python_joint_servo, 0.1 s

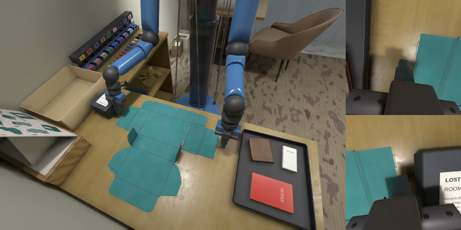R joints 12 9 85 0 -79 -9, 540 -312 851, 26 -6 -96, -5 -100 5, 0. L joints 7 12 80 0 -78 -10, 568 274 850, 26 4 -97, -5 -100 -5, 0. Torso joints 769. Base. Camera 927 215 1543, -53 -26 -81, -34 94 -8
right.servo_j([0.204, 0.153, 1.490, -0.005, -1.377, -0.164])
right.gripper.move(0.000)
left.servo_j([0.117, 0.216, 1.404, -0.005, -1.355, -0.173])
left.gripper.move(0.000)
torso.move(0.769)
base.move(0.000, 0.000, 0.000)

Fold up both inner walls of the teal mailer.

right.servo_j([0.202, 0.154, 1.441, -0.009, -1.327, -0.160])
left.servo_j([0.115, 0.218, 1.351, -0.009, -1.303, -0.169])
